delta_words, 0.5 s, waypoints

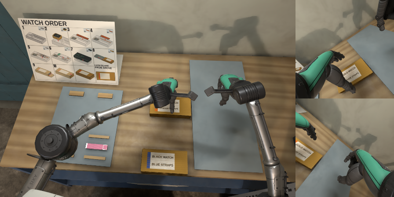R 264 722 397, 2 100 -1, 4 1 100, 34, tips 15 13 125, 15 80 126, 6 44 74, -10 40 66, -22 39 59. L 90 777 417, 18 98 -3, -15 0 -99, 96, tips 15 13 123, 21 -105 124, 4 -106 126, -13 -106 122, -28 -103 103. Base. Camera 907, -2 88 47, 100 2 0

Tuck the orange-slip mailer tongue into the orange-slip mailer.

R left 1 tipaway 0 close 1t500500500i500499500m500500500r500500500l500500500 L left 16 up 27 near 8 tipaway 2 tipleft 10t500499500i500499500m500500500r500500501l499498499 B500500500
